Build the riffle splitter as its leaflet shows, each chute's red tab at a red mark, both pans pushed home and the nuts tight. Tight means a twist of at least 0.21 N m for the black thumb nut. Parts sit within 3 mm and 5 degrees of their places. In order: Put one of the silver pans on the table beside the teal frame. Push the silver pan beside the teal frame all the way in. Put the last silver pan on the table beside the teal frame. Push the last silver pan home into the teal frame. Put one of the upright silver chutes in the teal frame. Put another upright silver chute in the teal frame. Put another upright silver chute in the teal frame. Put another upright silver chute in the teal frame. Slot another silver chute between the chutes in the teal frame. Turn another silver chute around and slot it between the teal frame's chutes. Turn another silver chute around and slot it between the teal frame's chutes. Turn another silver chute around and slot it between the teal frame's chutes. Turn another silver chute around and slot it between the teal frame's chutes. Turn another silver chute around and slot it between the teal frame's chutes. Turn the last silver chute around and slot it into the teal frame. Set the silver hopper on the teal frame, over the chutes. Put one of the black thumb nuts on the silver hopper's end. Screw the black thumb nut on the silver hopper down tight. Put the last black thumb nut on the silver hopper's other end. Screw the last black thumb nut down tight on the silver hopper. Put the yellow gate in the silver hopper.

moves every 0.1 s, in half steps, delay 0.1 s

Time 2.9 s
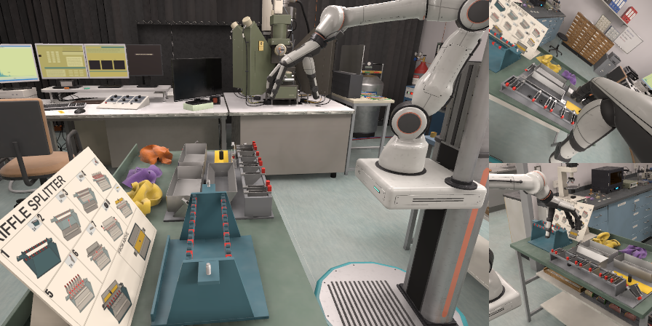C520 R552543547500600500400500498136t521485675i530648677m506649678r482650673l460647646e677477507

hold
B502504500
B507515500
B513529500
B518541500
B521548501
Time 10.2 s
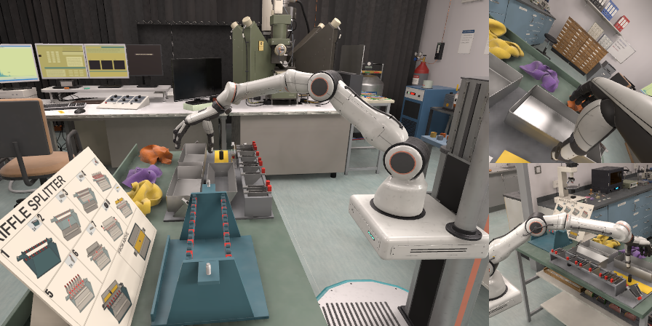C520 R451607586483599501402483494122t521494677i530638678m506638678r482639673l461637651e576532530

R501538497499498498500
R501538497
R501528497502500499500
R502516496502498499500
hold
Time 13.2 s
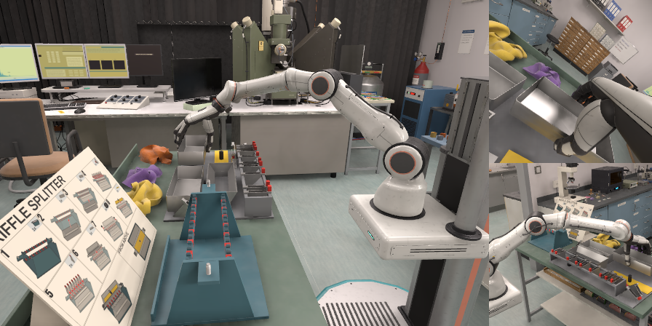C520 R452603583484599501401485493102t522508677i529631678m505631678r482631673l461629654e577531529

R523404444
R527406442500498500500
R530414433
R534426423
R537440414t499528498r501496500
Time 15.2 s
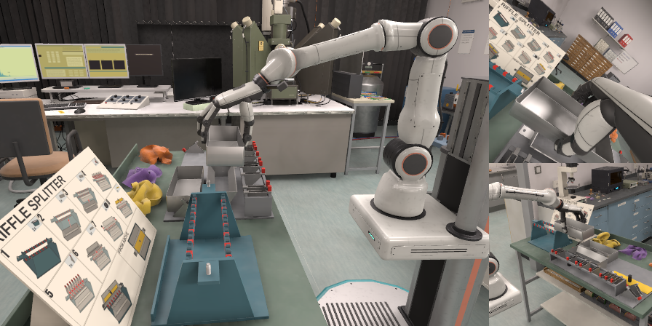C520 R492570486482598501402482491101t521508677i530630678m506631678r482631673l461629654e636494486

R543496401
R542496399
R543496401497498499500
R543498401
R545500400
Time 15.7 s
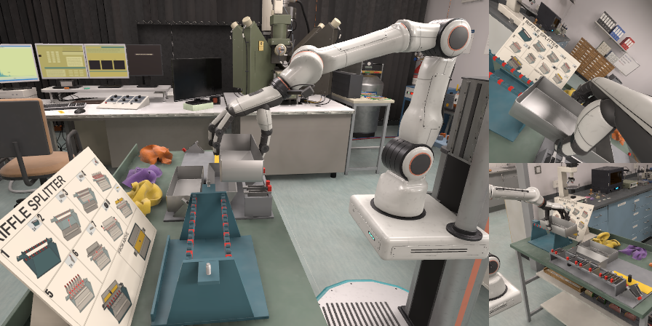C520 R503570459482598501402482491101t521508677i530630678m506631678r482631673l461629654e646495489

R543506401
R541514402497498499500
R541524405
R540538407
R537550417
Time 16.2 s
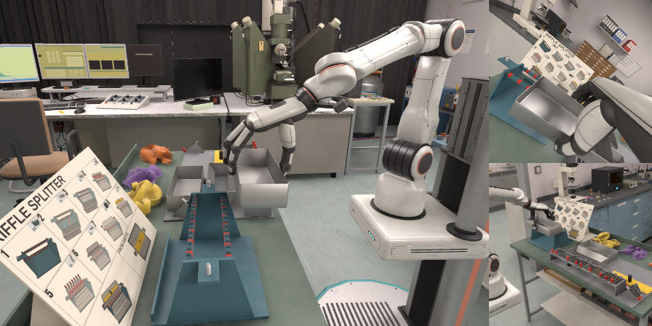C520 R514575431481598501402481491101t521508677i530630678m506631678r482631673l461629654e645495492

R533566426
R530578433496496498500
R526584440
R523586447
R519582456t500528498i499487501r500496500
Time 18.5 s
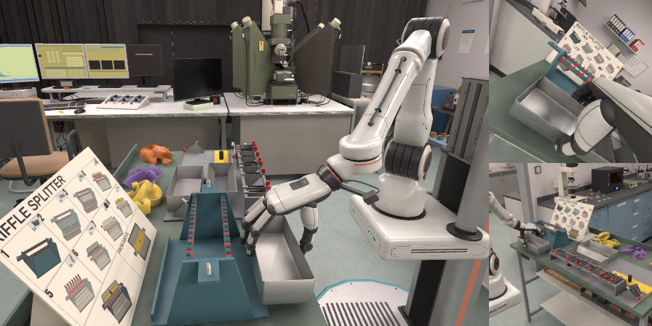C520 R524613407480598501403480489102t521508677i530631678m506631678r482631673l461629654e625495476

R477510501
R477506501500500504500
R481502500
R487502501499500503500
hold
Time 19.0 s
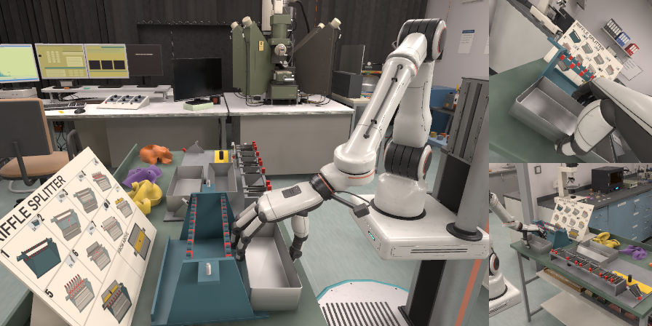C520 R518617407476597503403477489102t521507677i530630678m506631678r482631673l461629654e620497472

R498500501
hold
hold
R501502502499498503500t500515500i500493501m500496500r500498500
R506502501499498506500t501500500i500500501m500499500r500499500
R507500503499500510500t500499500i500501500m500501500r500501500l500501500
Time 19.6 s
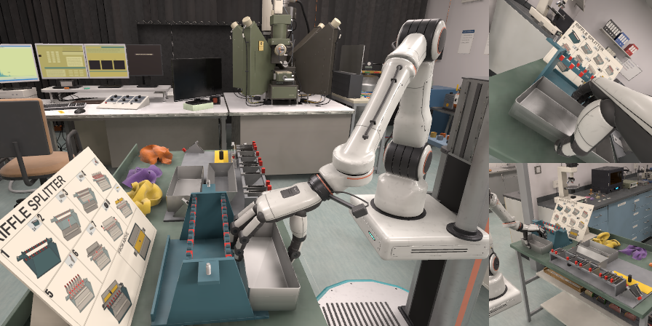C520 R517617407475597502404476489102t521507677i530630678m506630678r482631673l461629654e620497471

R507498503499500513500t500499500i500501500m500502500r500502500
R507496503500500514500t500499500i500502499m500503500r500503500l500502500
R507492503498500516500t500498500i500503500m500503500r500503500l500503499
R507490503498500516500t500490500i500507500m500508500r500508500l500509496
R507488503498500516500t500484500i500509501m500512500r500513500l500511495
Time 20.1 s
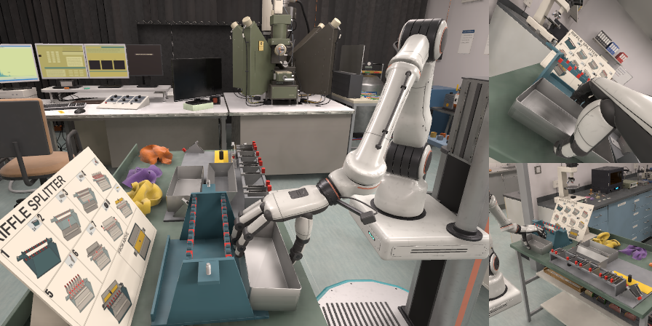C520 R518616407464593501407464489109t521503677i530634678m506634678r482634673l461631654e621497471

R508488502499500513500t500486499i500511499m500512500r500513500l500510495
R513486501498500508500i500506499m500506500r500506500l499509495
R524482504
R538478507l499505497
R554472506502504499500
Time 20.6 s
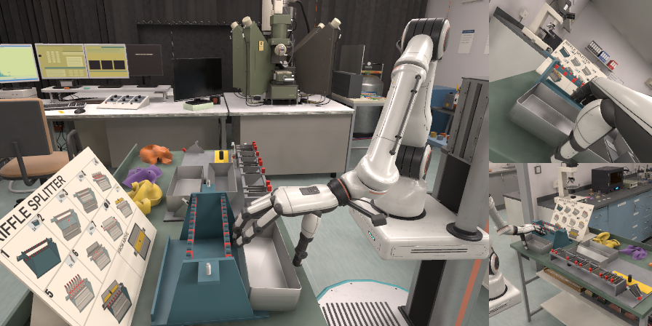C520 R520612407455589500411455490136t521486676i530646678m505647678r482648673l461641649e624496473

R557470506501510497500
R541478504497520492500
R519490504495530489500
R508496502492534488500
R506496501492536488500
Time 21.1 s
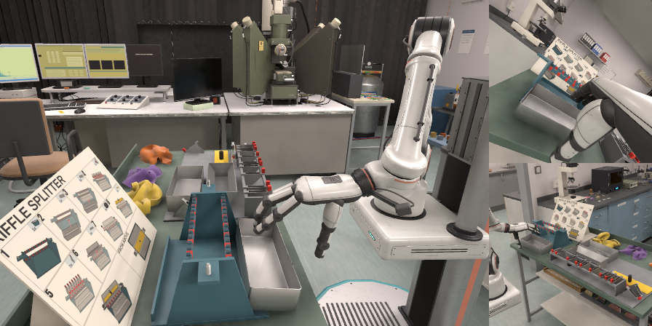C520 R532606408458591504409458504136t521486676i530647677m505647678r482648673l462641649e629495477

R507494503492536488500
R507496503492534491500
R505496504490534492500
R502496503490536492500
R503496505491536494500
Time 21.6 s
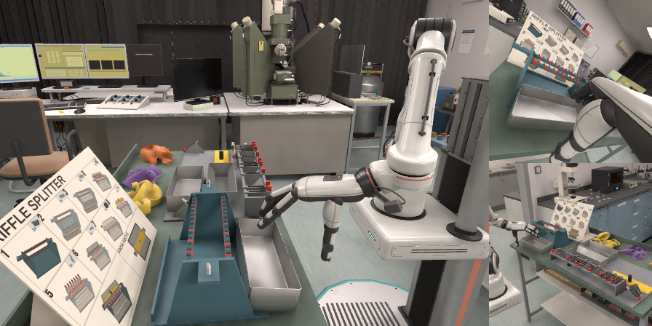C520 R534605409468594508413467537136t521486676i530647677m505647678r482648673l462641649e626496470

R506496506491534494500
R509498506490534495500
R509502506488536496500
R508504505489534498500
R505504504489534498500
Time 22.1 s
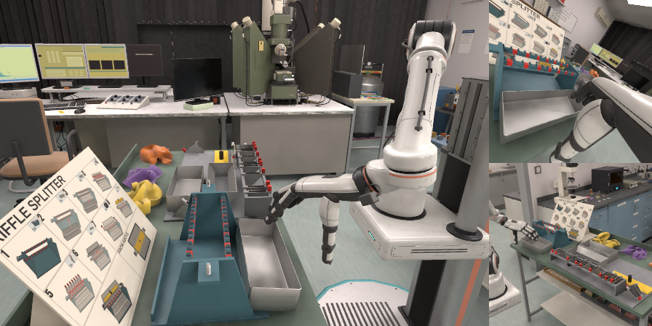C520 R536605410475597508430476568136t521486676i530647677m505647678r482648673l462641649e622498464

R503504505489534498500
R503504505489534498500
R506506506488534500500
R506506506487536501500
R506506506488534500500
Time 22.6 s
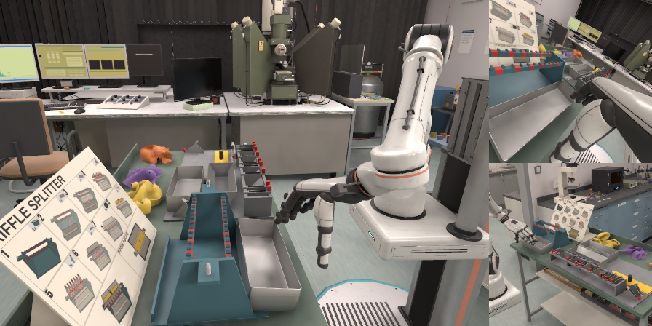C520 R538606410478597505457486589136t521486676i530647677m505647678r482648673l462641649e618500458

R506506506489532502500
R508508505488534503500
R508508505489532502500
R505510504492526503500
R505514504495518503500
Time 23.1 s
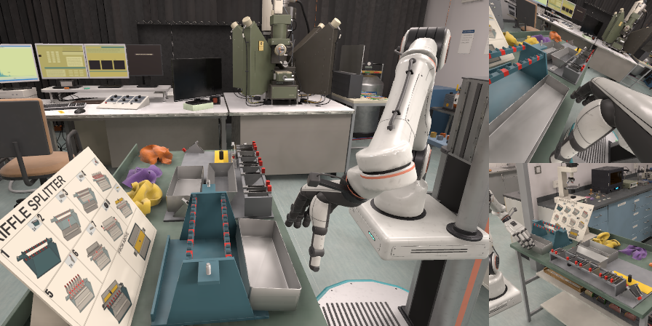C520 R539609411476597502488495599136t521486676i530647677m505647678r482648673l462641649e614502455

R505526504497508502500
R499536503
R489532502499500498500
R476520499
R463506498
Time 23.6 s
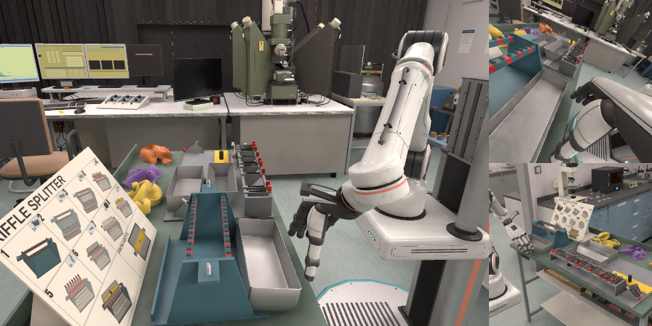C520 R539616411475597501497498600136t521486676i530647677m505647678r482648673l462641649e611505452

R457500499
R456498498499500506500
R451498498499500510500
R443498496500498519500t502500500
R433498496499498527500
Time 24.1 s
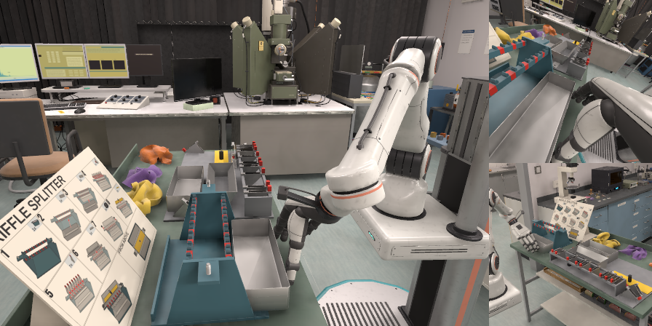C520 R527617410472596501497498600136t520486676i529647677m505647678r482648673l462641649e606508449

R429498494498500530500
R427496495498500530500i501499500
R427498495498498530500t502500500
R428498496498498530500
R433498496499500527500
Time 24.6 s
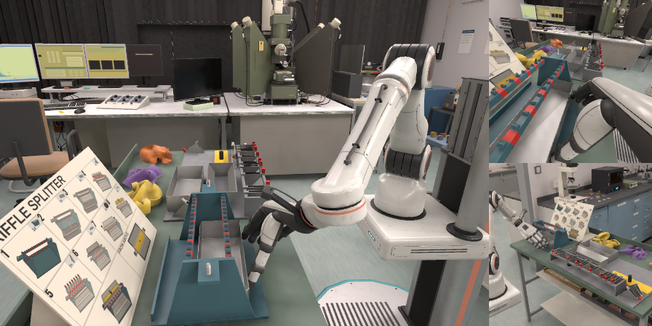C520 R506617408449586500497498600136t521486675i529646677m505647678r482648673l462641649e601512445

R440498496500500522500t502500500i501499501
R452498495499500513500
R463496498500500507500i501500500
R479496501
hold
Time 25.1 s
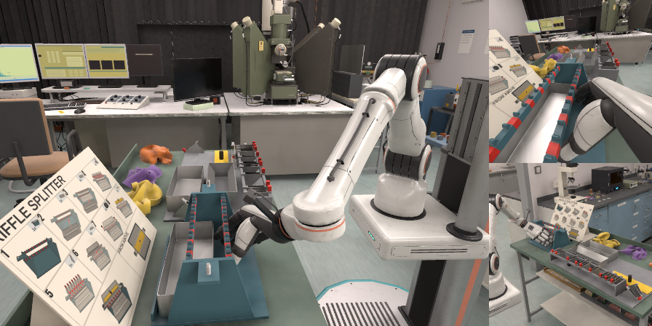C520 R490616407436577500497498600136t522486675i530646678m505647678r482648673l462641649e595518441

R501498502i501501500
Rt502501500
Rt502503500
R501498502498500501500t501504501
R499498503t501504501i500500499
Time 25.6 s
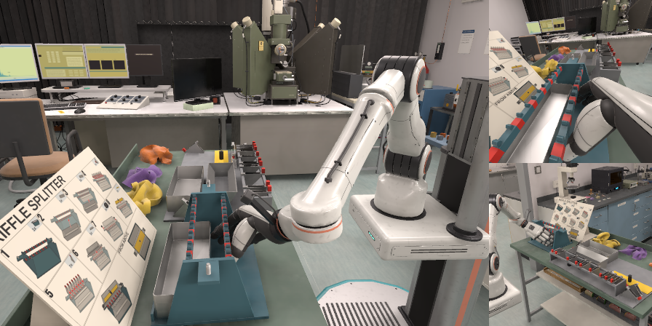C520 R489616407436577500497498600136t522487675i531647678m505647678r482648673l462641649e595518441

R494498502
R491498501i499501499
R488498500
R488498500i500506498
R501498502500500500500t506501501i501507498
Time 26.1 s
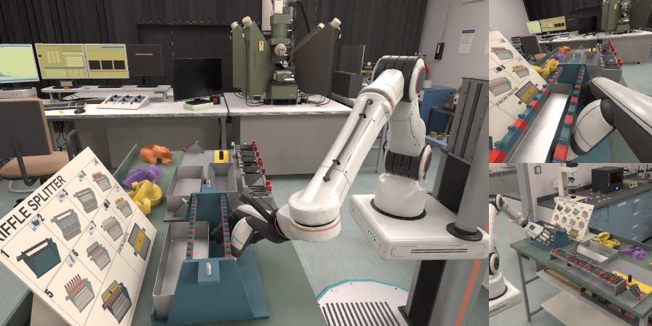C520 R488616407436577499496498600133t518490676i529642679m505647678r482648673l462641649e594518441

R504500502i502507498
Rt506500500i502506497
Rt506500500i500501500
Ri500499500
hold
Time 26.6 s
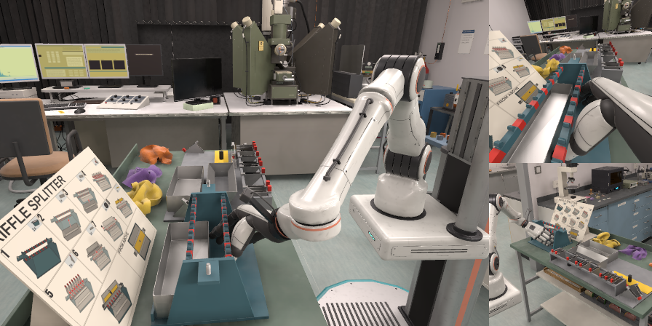C520 R488616407436577498495498600136t521490676i530647678m505647678r482648673l462641649e595518441

hold
hold
Rt506501500
hold
hold
Rt506502501
hold
hold
Rt506500500
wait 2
Rt506501501
hold
Rt506501500
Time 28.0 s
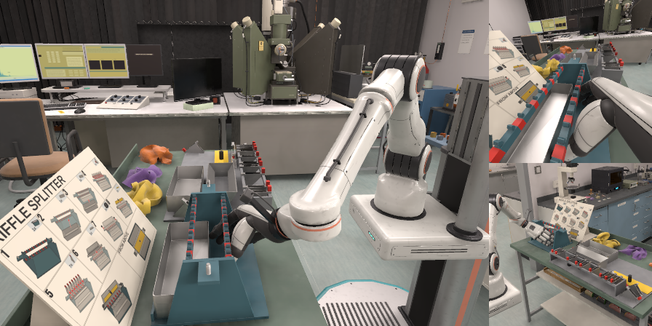C520 R489616407436577498495498600136t522490676i530647677m505647678r482648673l462641649e595518441

Rt506500500
hold
Rt506501500
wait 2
Rt506503501
Rt506501501
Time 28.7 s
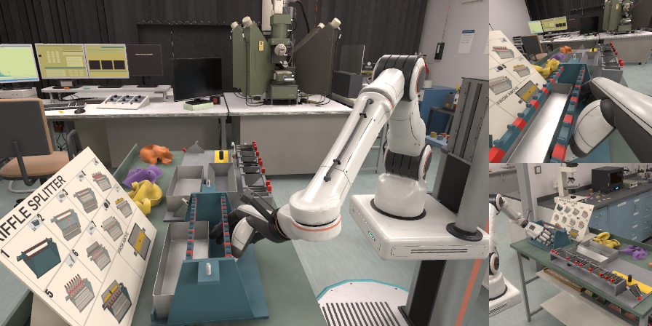C520 R488616407436577498495498600136t522490676i530647677m505647678r482648673l462641649e595518441

hold
Rt506502501
Rt505500500
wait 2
Rt504501500
hold
Rt504502501
Rt504503501
hold
Rt504501500
hold
Rt505502501
Rt505503501
hold
Rt505502500
hold
Rt505503501
Rt505504502
hold
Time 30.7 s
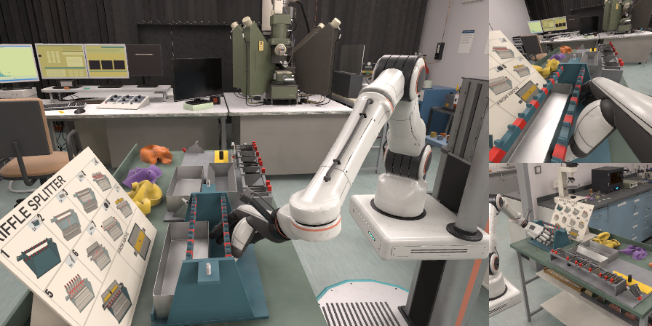C520 R488616407436577498495498600135t521490675i530647677m505647678r482648673l462641649e595518441

Rt504501500
Rt504500499
hold
Rt505502501
hold
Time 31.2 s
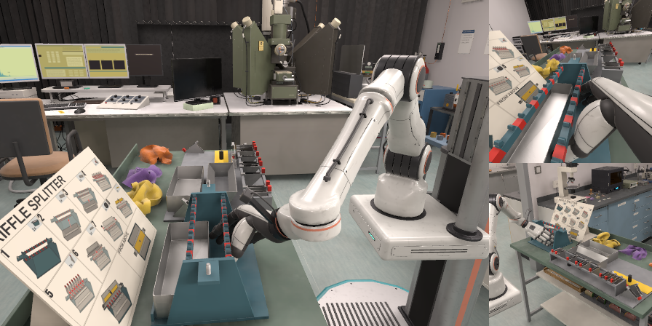C520 R488616407436577498495498600136t521490675i530647677m505647678r482648673l462641649e595518441

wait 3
Rt504501500
hold
hold
Rt505503501
hold
Rt505501500
hold
Rt505503501
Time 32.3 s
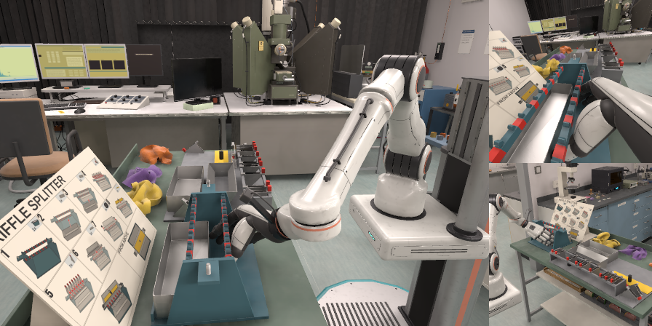C520 R488616407436577498495498600135t521490676i530647677m505647678r482648673l462641649e595518441

Rt504502501
hold
Rt504500500
hold
Rt505501501
Rt505503501
hold
Rt505501500
Rt505502501
Rt505503501
hold
Rt504501500
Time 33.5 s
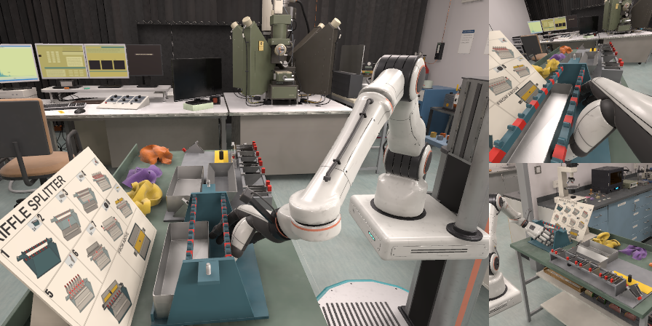C520 R488616407436577498495498600135t521491676i530647677m505647678r482648673l462641649e595518441

hold
Rt504502501
Rt505503501
hold
Rt505501500
hold
Rt505502501
Rt504501501
Rt504501500
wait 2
Rt505502501
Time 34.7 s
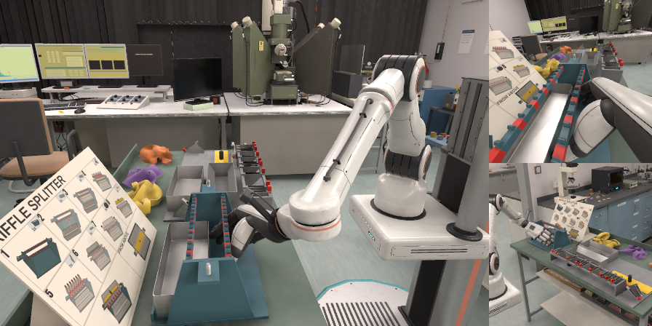C520 R488616407436577498495498600136t521490676i530647677m505647678r482648673l462641649e595518441

hold
hold
Rt505501500
Rt505502501
Rt504501501
hold
Rt504501500
Rt504500500
hold
Rt505501500
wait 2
Rt505502501
Rt504500500
Rt504501500
Rt505503501
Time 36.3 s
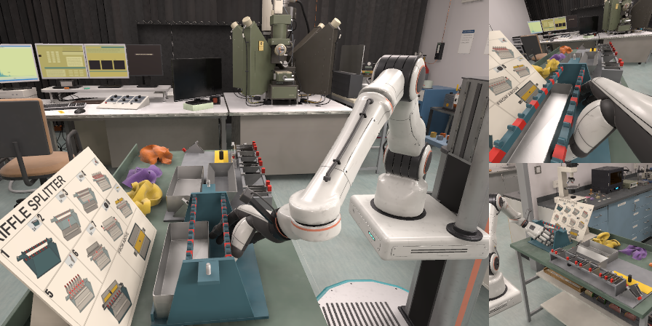C520 R488616407436577498495498600136t521490675i530647677m505647678r482648673l462641649e595518441

R510496501501502497500t505502501
R527494504499504491500
R551490505498504482500t501498500
R574486507500502474500t497495500
R586470508501502468500t496495500
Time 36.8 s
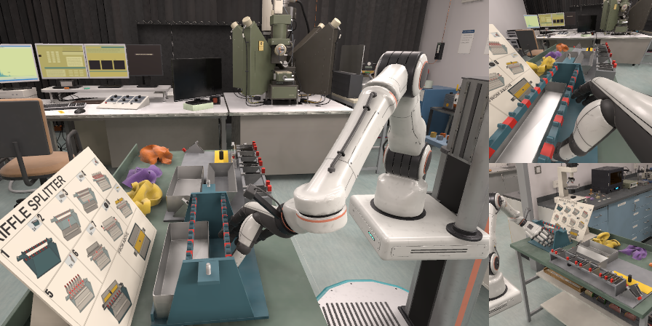C520 R497615407443582499497499600136t525490676i530647677m505647678r482648673l462641649e597516443

R584450508501502468500t497500500i500499501l499501500
R572430508500500471500t499507501i500492501m500495500r500494500l499496502
R558412508501500476500t499507501m500489500r500489500
R535398506502500484500t500506500m500489500r500489500l500498501
R514394503t500504500i500496500m500496500r500496500
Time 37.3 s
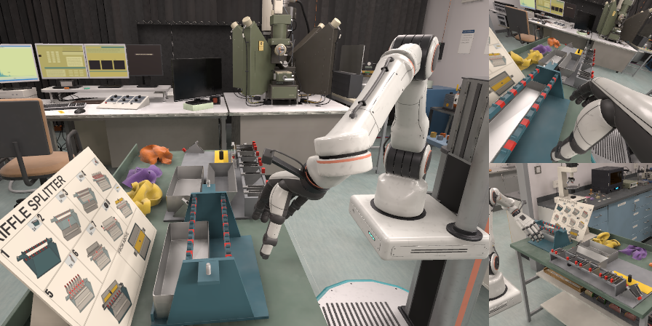C520 R516598409465594500497499600124t521494677i530639678m505639678r482639673l461637651e606507451

R504388502501500497500t500503500i500496500m500498500r500498500l500499501
R501390502t500503501i500498501
R498400504500498496500t500510502i500496501m500496500
R494416506499494491500t500502500i500499500m500500499
R491442508499488487500t500507500i500496500m500499500
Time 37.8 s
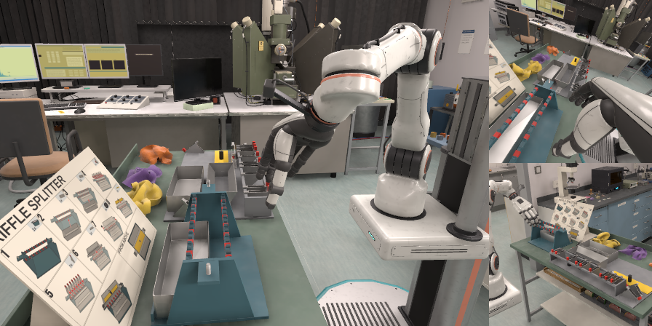C520 R517570409469595499495500600110t522503678i530634679m506634678r482636673l461635652e610503456

R490470507496482479500t500514500i499492500m500497500
R488490508495476474500t500495499i500502499m500501500
R487498509496476472500i500505499m500502500
R487500509494476473500
R487502509491474475500
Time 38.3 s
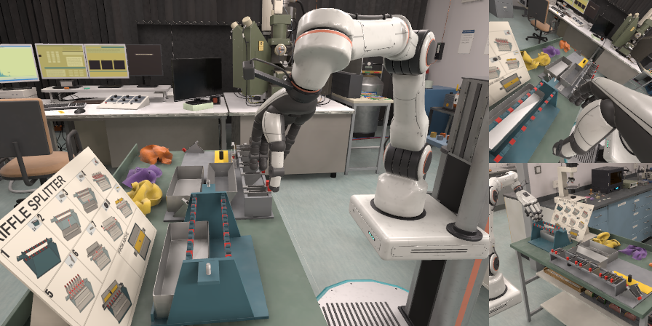C520 R515565410493599492477506597113t521500677i530634678m506635678r482636673l461635652e607504458

R488504510490474478500
R489506509489472479500
R488508508487472480500
R487508509487474480500
R485508510485474481500
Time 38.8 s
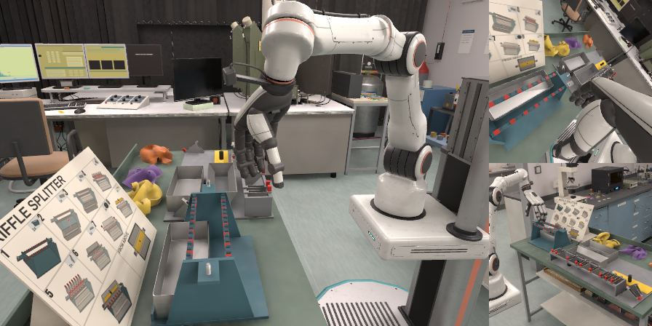C520 R513567411518597483456523587115t521498677i530635678m506635678r482636673l461635652e602505460

R485508510483472485500
R485506510480470487500
R483506511481472489500
R480504513480472491500
R477504512478472493500
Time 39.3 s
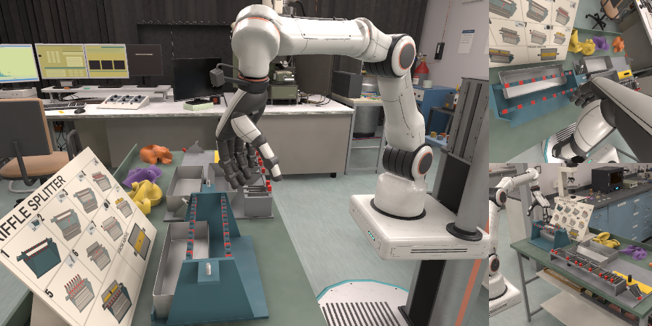C520 R509570413539589476440544567115t521498677i530635678m506635678r482636673l461635652e597506463

R474502515478472495500
R470504517477472501500
R478502514482480502500
hold
R501496502
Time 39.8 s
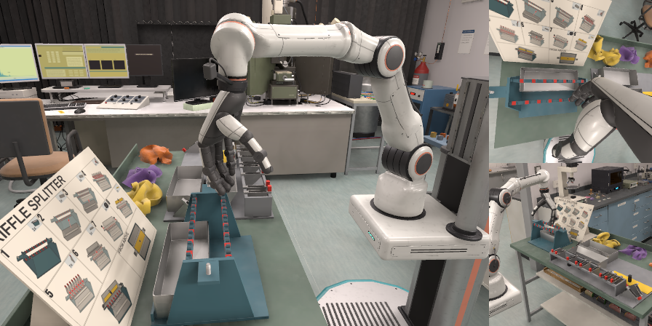C520 R503571416548583471429556542115t521498677i530635678m506635678r482636673l461635652e593507467

R503496501499502503500
hold
hold
R491500508494492502500
R475502516485480503500
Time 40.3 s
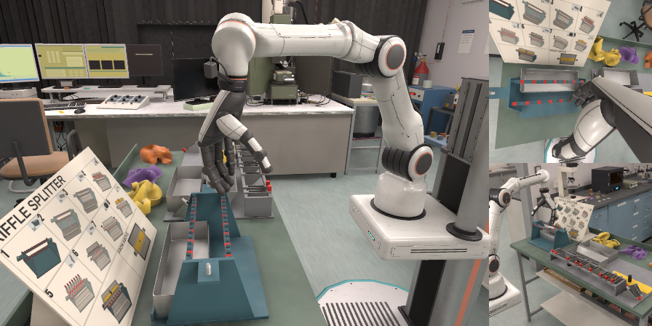C520 R503570416547583470428556541115t521498677i530635678m506635678r482636673l461634652e593507468

R463502524478476507500
R456502531476474511500
R454500535477476515500
R450500540477478520500
R444500546479478523500
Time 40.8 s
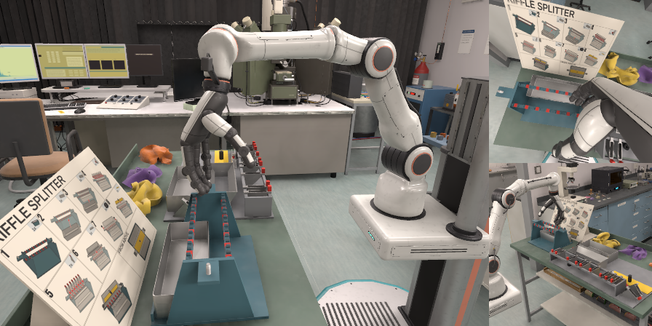C520 R491572422548581466417554511115t521498677i530635678m506635678r482636673l461634652e589508473

R440502551481480526500
R435504559484484530500
R435506566485488531500
R434506574488490534500
R433506581491492537500
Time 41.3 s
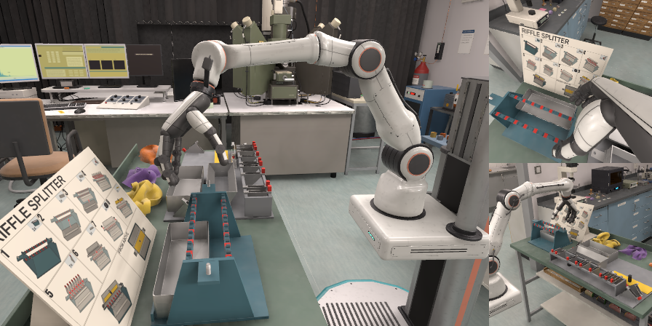C520 R473573437534586461406532488115t521498677i530635678m506635678r482636673l461634652e586509480

R437508586495494537500
R441510589500498533500
R444512591502502532500
R448512593503504531500
R452514598506504532500
